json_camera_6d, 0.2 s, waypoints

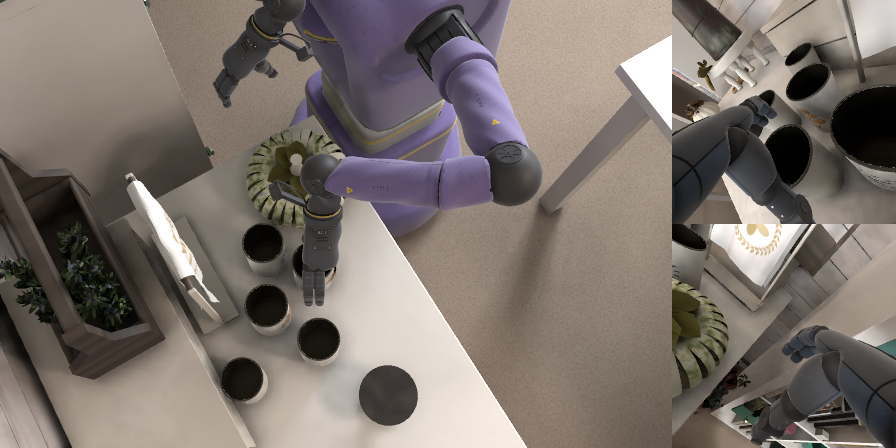R -163 -258 1327, -1 28 96, -86 49 -15, 83, tips 17 -11 104, 26 92 107, 7 92 107. L -39 68 1270, -2 29 96, -2 -96 29, 83, tips 17 31 90, 26 -113 92, 7 -113 92. Camera 1342, 1 -29 -96
{"right": {"position": [-0.163, -0.258, 1.327], "rotation": [0.511, 0.826, -0.240, -0.860, 0.487, -0.154], "gripper": 0.083, "thumb": [0.017, -0.011, 0.104], "index": [0.026, 0.092, 0.107], "middle": [0.007, 0.092, 0.107]}, "left": {"position": [-0.039, 0.068, 1.270], "rotation": [-1.000, 0.012, -0.020, -0.018, -0.958, 0.285], "gripper": 0.083, "thumb": [0.017, 0.031, 0.090], "index": [0.026, -0.113, 0.092], "middle": [0.007, -0.113, 0.092]}}

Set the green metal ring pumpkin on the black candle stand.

{"right": {"position": [-0.163, -0.259, 1.327], "rotation": [0.511, 0.825, -0.241, -0.860, 0.487, -0.155], "gripper": 0.083, "thumb": [0.017, -0.011, 0.104], "index": [0.026, 0.092, 0.107], "middle": [0.007, 0.092, 0.107]}, "left": {"position": [-0.039, 0.066, 1.266], "rotation": [-1.000, 0.012, -0.020, -0.018, -0.958, 0.286], "gripper": 0.083, "thumb": [0.017, 0.031, 0.090], "index": [0.026, -0.113, 0.092], "middle": [0.007, -0.113, 0.093]}}
